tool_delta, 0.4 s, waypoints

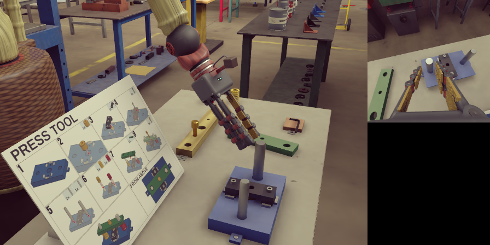R 149 428 796, 56 74 -37, -57 1 -82, 39. Base. Camera 567, -1 44 90, 100 1 0

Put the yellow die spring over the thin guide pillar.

R446389436508499490544 B500500500
